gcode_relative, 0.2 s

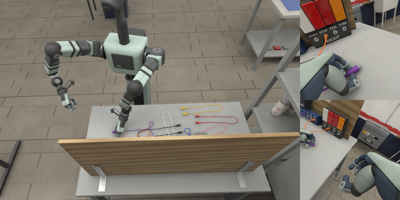R 404 -290 154, -11 41 -91, 97 26 0, 10, tips 14 24 91, 15 55 92, 5 37 63, -9 34 56. L 463 -7 0, 16 -49 -86, -95 -33 1, 3, tips 15 -28 90, 15 -50 91, 5 -37 55, -8 -34 49. Base. Camera 1008 412 1247, -57 -16 -81, -23 97 -3

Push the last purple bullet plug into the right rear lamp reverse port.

T1 G91 G1 X0.0 Y0.0 Z0.0 A0.0 B0.0 C0.0 S10.0
T2 G91 G1 X0.5 Y0.6 Z22.0 A-0.4 B0.3 C1.0 S0.2
T2 M100 (thumb) 0.0 -2.0 -2.0
T2 M100 (index) 1.6 2.8 -1.8
T2 M100 (middle) 0.0 -1.0 -0.8
